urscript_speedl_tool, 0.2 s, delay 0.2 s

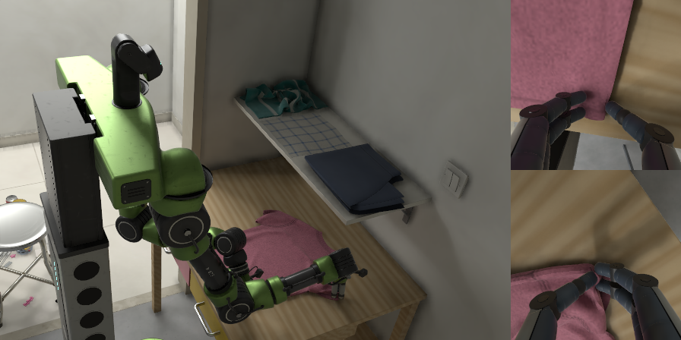R 407 1330 1224, 12 99 7, -13 9 -99, 0, tips 0 -6 142, 12 7 145, -12 6 144. L 81 1336 1132, 0 100 0, 55 0 -84, 24, tips 0 21 145, 12 -21 146, -12 -20 146. Base. Camera 2104, 6 58 81, 99 -10 0

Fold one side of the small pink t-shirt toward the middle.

speedl(in_tool([0.000, 0.000, 0.000, 0.00, 0.00, 0.00]), a=5) # right
rq_move(255) # right
set_thumb([0.000, 0.000, 0.000]) # right
set_index([0.000, 0.000, 0.000]) # right
set_middle([0.000, 0.000, 0.000]) # right
speedl(in_tool([0.000, 0.000, 0.000, 0.00, 0.00, 0.00]), a=5) # left
rq_move(246) # left
set_thumb([0.000, -0.011, -0.001]) # left
set_index([0.000, 0.006, -0.002]) # left
set_middle([0.000, 0.005, 0.003]) # left
set_base([0.000, 0.000, 0.00])
